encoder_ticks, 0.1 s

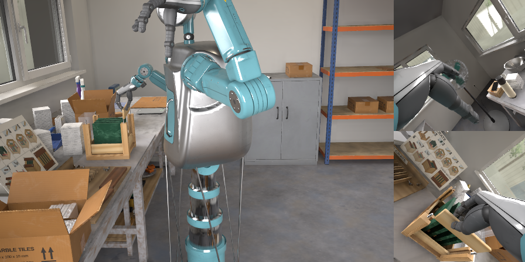R joints -25 35 59 126 53 -82 -7, 284 -551 255, 7 -11 -99, 97 -20 9, 4, tips 15 36 124, 24 56 125, 7 56 125. L joints -47 77 128 127 65 -115 38, 215 564 631, 40 32 -86, -57 -64 -51, 96, tips 15 12 123, 21 -106 124, 4 -106 125. Torso joints 408. Base. Camera 296 1397 666, -19 -94 -27, -98 20 -3
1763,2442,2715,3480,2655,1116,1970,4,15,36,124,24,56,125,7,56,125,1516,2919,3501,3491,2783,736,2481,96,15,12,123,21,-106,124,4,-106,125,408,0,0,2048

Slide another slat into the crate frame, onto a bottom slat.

1763,2438,2707,3480,2645,1117,1976,0,16,49,120,23,50,123,6,49,122,1516,2918,3501,3491,2783,736,2481,96,15,12,123,21,-106,124,4,-106,125,408,0,0,2048
